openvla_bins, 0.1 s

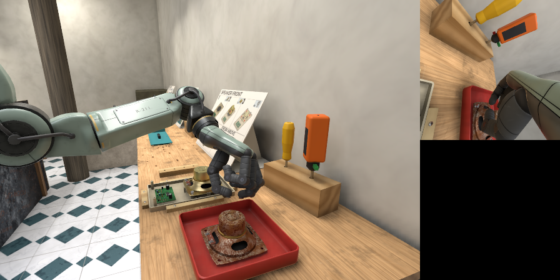R 53 129 482, -6 97 -25, 93 -4 -36, 2, tips 22 40 129, 24 72 130, 8 52 89, -13 48 80. Base. Camera 310, -4 -97 -26

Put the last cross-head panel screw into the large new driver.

130 134 127 128 128 128 6 128 128 128 128 128 128 128 128 128 128 128 128 128 128 128
